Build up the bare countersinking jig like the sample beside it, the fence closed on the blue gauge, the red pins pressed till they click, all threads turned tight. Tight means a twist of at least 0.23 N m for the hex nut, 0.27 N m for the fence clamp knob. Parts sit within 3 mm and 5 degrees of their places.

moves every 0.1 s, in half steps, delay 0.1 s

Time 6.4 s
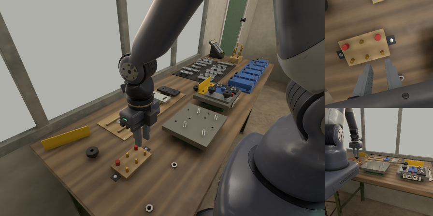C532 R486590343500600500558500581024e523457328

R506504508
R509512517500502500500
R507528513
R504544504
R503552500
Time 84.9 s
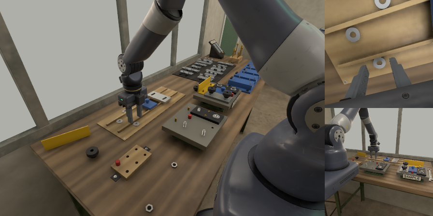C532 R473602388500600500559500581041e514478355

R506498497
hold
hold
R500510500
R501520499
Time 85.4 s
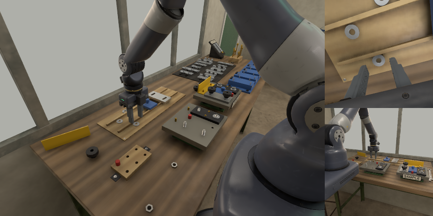C532 R474602387500600500559500581041e514477355

R501520499
R503512500
R501512501
R503514500
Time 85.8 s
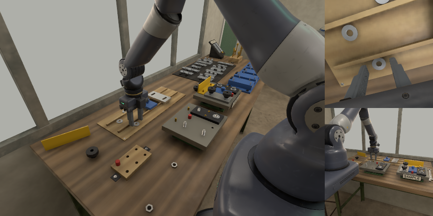C532 R473606387500600499559500581041e513480356

R501512499
R501508499
hold
R501502499500498500460
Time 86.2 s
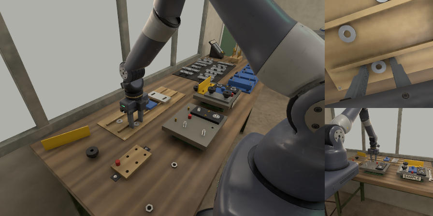C532 R473608387500600499559500581041e512481357

hold
hold
R501502499
hold
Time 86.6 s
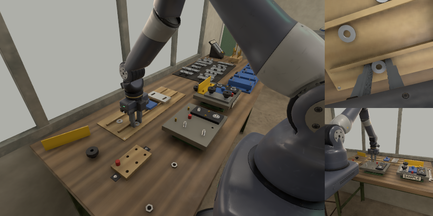C532 R474608387500600500558500581026e512481357

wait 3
R503496497
R506488497
R507468498
R516450501
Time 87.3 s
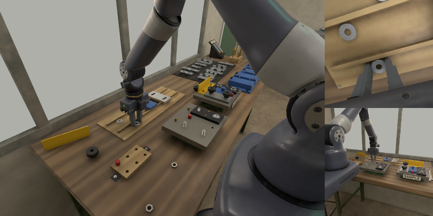C532 R474607387500600499558500582026e512481356

R545442505
R578442508
R598450508
R605460509
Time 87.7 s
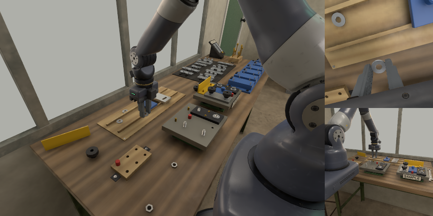C532 R486595388500600500558501581026e521471354

R609466510
R606470510
R609476510
R609480510
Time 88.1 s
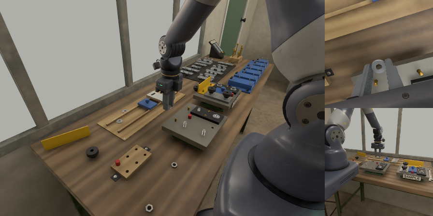C532 R509588390499600499558501581026e536461353

R609484510
R606490510
R588500509
R561510506
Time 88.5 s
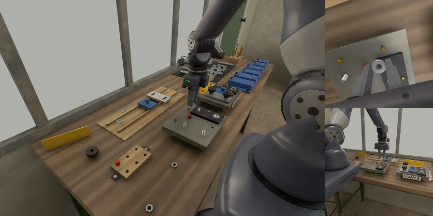C532 R532585393499600499558501581026e549456353

R533514503
R511510500
R500506500
hold
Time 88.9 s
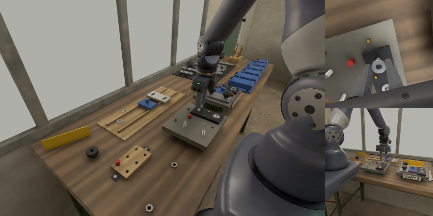C532 R538588393500600499558501582026e553456355

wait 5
R500500500
hold
hold
hold
R501502499
R501508499
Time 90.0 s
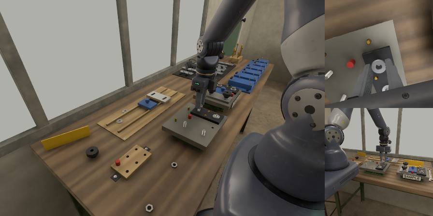C532 R538588393500600499558501581026e553456355

R501512499
R501512499
R501512499
R501512499
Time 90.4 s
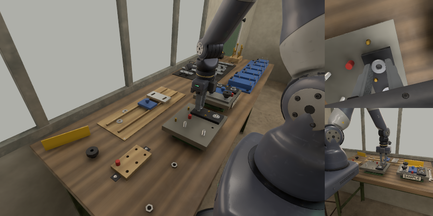C532 R538590393500600499558501582026e552457357

R501512499
R500510500
hold
hold
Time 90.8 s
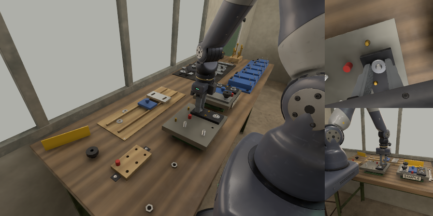C532 R538593393500600499558501581026e551459359

R500500497
hold
R501500499500500500511
hold
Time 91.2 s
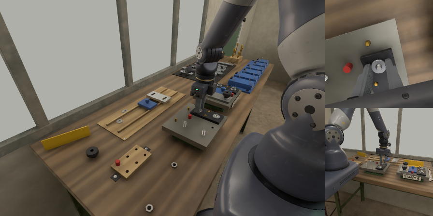C532 R538593393500600499558500581026e551459359

hold
hold
R499496499
R497478494500498500500
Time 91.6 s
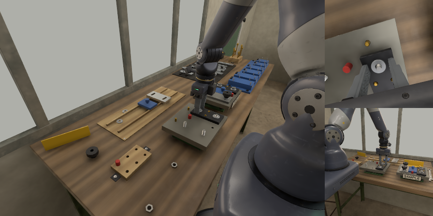C532 R538593393500600499558501581037e551459359

R494460486500494500500
R484456465500482500500
R473464444500470500495
R469480431500464500500
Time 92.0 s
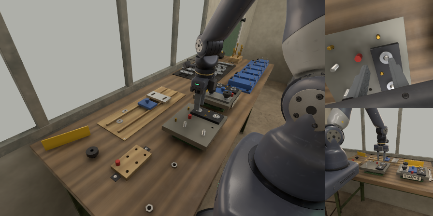C532 R535586388500600499550500587037e552455352

R467492430500464500500
R464500430499464501500
R466506432499464501500
R469510431500464500500
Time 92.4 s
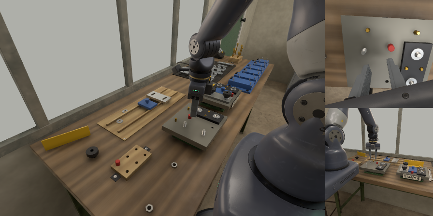C532 R528584373500600500525500597032e549451342

R467514430500464500500
R466518432499464501500
R466520432499464501500
R469524431499464501500
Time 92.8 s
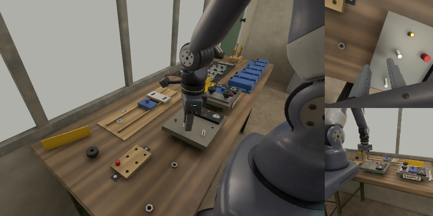C532 R521588358500600500497500600032e543451337

R467528430499462501500
R467534433499464501500
R469538437500466500500
R476544450500474500500
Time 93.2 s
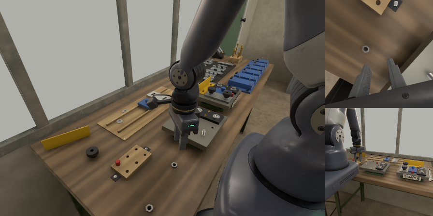C532 R514595343500600500470500595032e532454334

R485542466499484501500
R493528485499492501500
R498514496
hold
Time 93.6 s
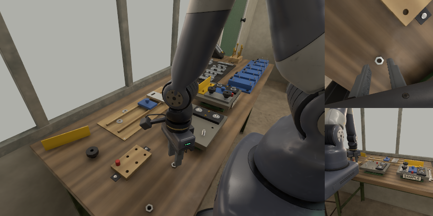C532 R510602337500600500460500591032e521460332

hold
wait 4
R503500500
hold
hold
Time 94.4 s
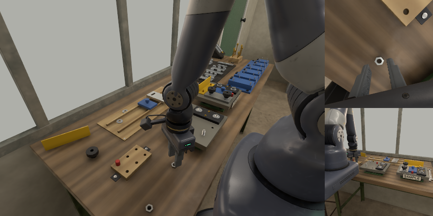C532 R511603337500600499460501592032e520460333

hold
R501510501500482500500
R501522501501466501500
R501524501501462501500
R501520501500462500500
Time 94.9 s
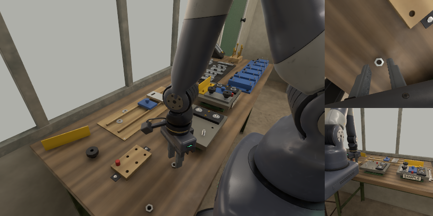C532 R511605337500600500449500586032e518463334

R501516501500470500500
R501516501500480500500
R500514500500490500500
R501510499
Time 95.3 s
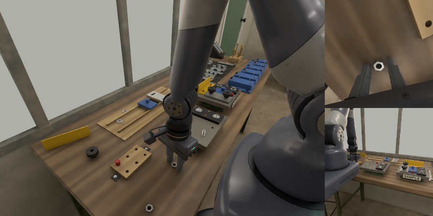C532 R511609337500600500431500572032e514467336

hold
hold
hold
R501502501499500501469
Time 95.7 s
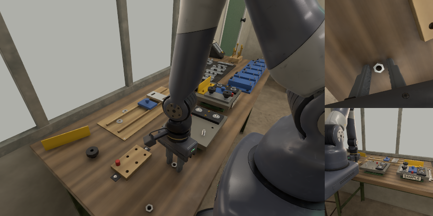C532 R511610337500600500430500571031e513468337

hold
hold
hold
hold
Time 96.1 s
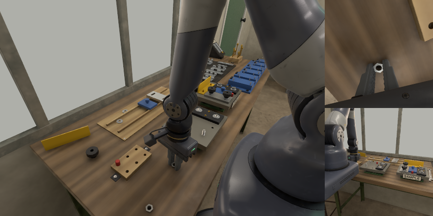C532 R511610337500600499429500571016e513468337

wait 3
R504484501
R507462507500496500500
R523442522500488500500
R539434540500482500500
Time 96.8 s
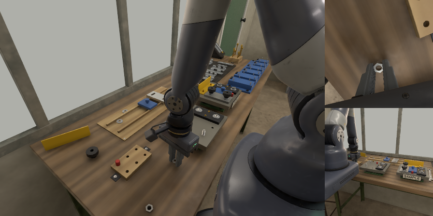C532 R512605338500600499428500569016e517464336

R551438554500476500500
R558446561501472499500
R561454564501470499500
R562460565501468499500
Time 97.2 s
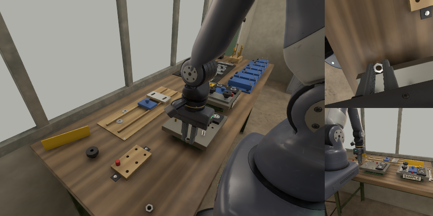C532 R523592350500600499416500554016e537453337

R565466571501468499500
R565470571501468499500
R567476569500466500500
R567482572501466499500
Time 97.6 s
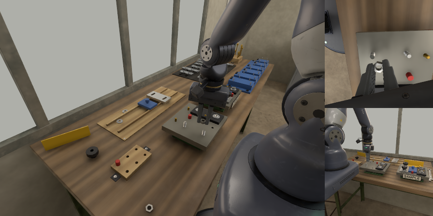C532 R537585365499600499405500533016e552448338

R568490573501466499500
R564498569501468499500
R549512553501476499500
R532524533501484499500
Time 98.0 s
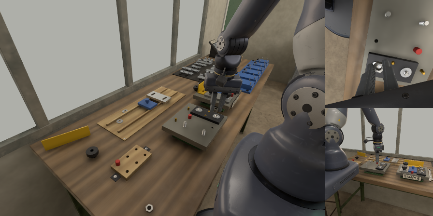C532 R550583380499600499400499509016e560449343

R515522517
R503514506500498500500
hold
hold
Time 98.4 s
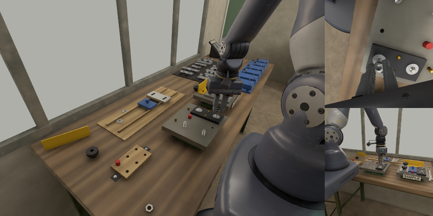C532 R553587383500600499400500504016e561452349

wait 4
R499500499
hold
hold
hold
R503506500
R501512501
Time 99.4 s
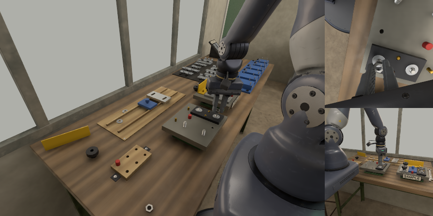C532 R553587382500600499400500504016e561452350

R500512500
R500510500
R501510499
R500508500
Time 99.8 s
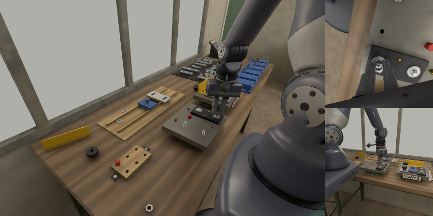C532 R553590383500600499400500504016e560453352

R500508500
R500508500
hold
hold
R501508499500548500500
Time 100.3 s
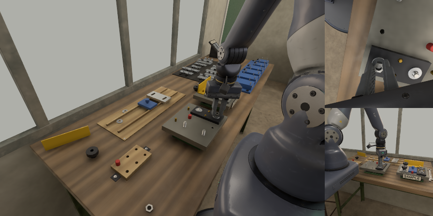C532 R553591383500600499400500504016e560454354

R501508499500598500500
R501508499500620500500
R501508499499620499500
R501508499499620499500
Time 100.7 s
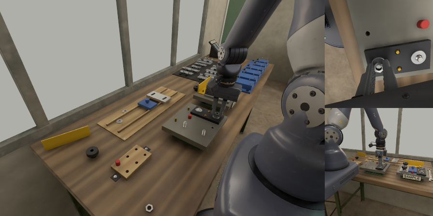C532 R553591383499600500418500558016e560454353

R501508499499618499500
R501508499499620499500
R501508499499620499500
R501508499500620500500
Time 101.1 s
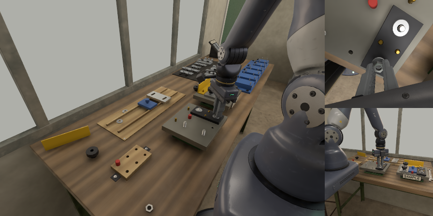C532 R553591383500600499493501600016e560454354

R501508499500620500500
R501508499499620499500
R501508499499620499500
R501508499499620499500
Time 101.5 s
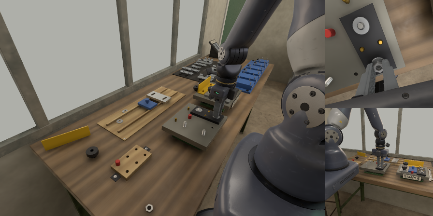C532 R553591382500600500574500568016e560454353

R500506500499620501500
R500506500499618501500
R500506500499620499500
R500506500499620499500
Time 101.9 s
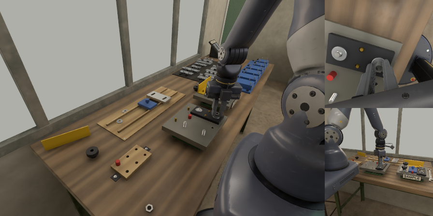C532 R553591382499600499599501486016e560454354

R500506500500620500500
R500506500500622500500
R500506500500622500500
R500506500500620500500
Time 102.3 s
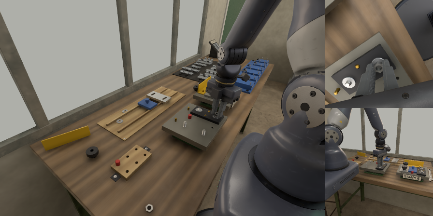C532 R553591382500600500551500414016e560454354

R500506500500620500500
R500506500499622499500
R500506500499620499500
R500506500500620500500
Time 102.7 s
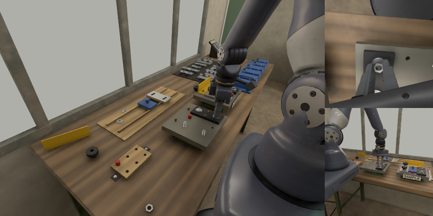C532 R553591383500600500465500406016e560454354

R501506499500612500500
R501506499500570500500
R501506499500526500500
hold
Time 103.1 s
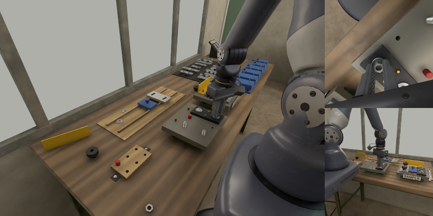C532 R553591383500600500411500454016e560454354

hold
R501504499
R501500499500502500510
R501500499500502500508
R500500500500500500500
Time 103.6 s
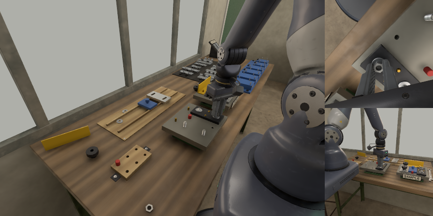C532 R553591383500600500410500457019e560454354

R500500500
R500500500500492500500
R501500499500452500500
R500498497500408500500
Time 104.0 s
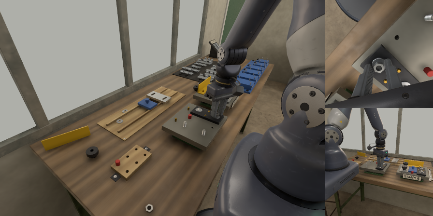C532 R553592383500600500411500455024e560454354

R500498497500388500500
R500500500501386501500
R500500500500384503500
R500498500500384500500
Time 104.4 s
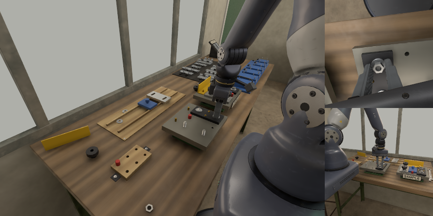C532 R553591382500600500467500406024e560454354

R500498500500384500500
R500500500500384500500
R501500499500384500500
R501500499500384500500
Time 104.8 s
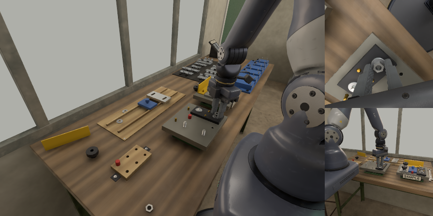C532 R553591382500600499551500414024e560454354

R501498499500384500500
R500498500501386501500
R500500500500384503500
R500500500500382500500
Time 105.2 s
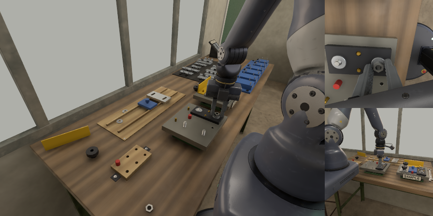C532 R553591382500600500599500484024e560454353

R500500500500384500500
R500498500500384500500
R501498499500386500500
R501500499500384500500
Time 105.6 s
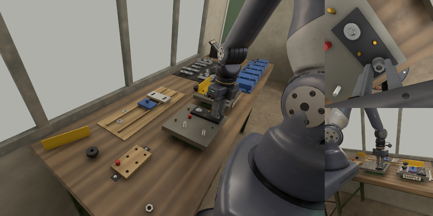C532 R553591382500600499576501565024e560454353

R500500500501384501500
R500498500501384501500
R501498499500382500500
R500500500500384500500
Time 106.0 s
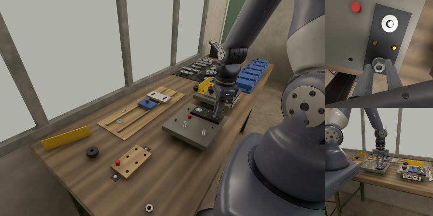C532 R553591382500600499498501600024e560454353

R500500500500384500500
R500500500501392501500
R501498499501432501500
R501498499500478500476
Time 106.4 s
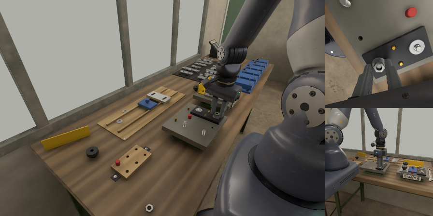C532 R553591382500600499423500564024e560454353

hold
R500500500500500500500
hold
R501500499500508500500
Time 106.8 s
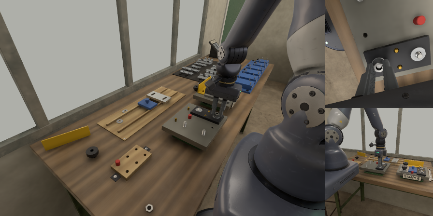C532 R553591382500600499417500556016e560454353

R501500499500548500500
R501500499500592500500
R501500499499614499500
R501500499499618499500
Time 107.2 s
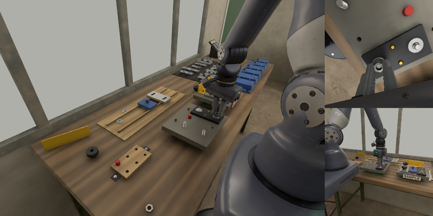C532 R553591382500600500441500581016e560454353

R501500499499616499500
R501500499499614499500
R501500499499614499500
R501500499500616500500
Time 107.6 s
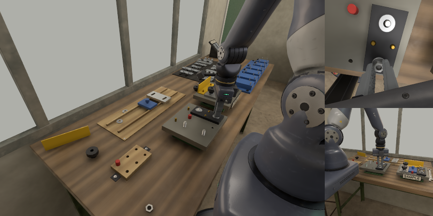C532 R553591383500600499525501597016e560454353

R501500499500616500500
R501500499497616500500
R501500499497618500500
R500500497500616500500
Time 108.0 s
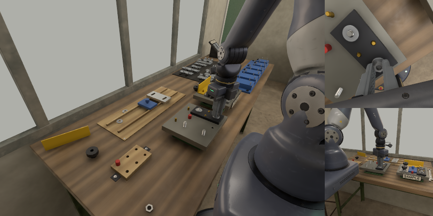C532 R553591383500600499590501543016e560454353

R500500497500616500500
R500500497499616499500
R500500497499616499500
R500500497499616501500
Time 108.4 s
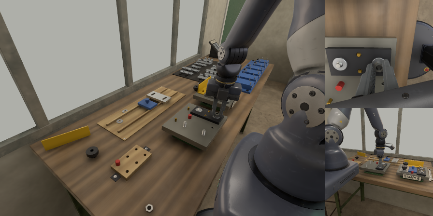C532 R553591383500600500591500459016e560454353

R500500497499616501500
R500500497499618499500
R500500497499614499500
R500500497500616500500
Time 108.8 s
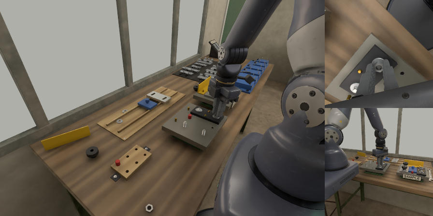C532 R553591383500600500527500404016e560454353

R500500497500616500500
R500500497497618500500
R501500499499618501500
R501500499500608500500
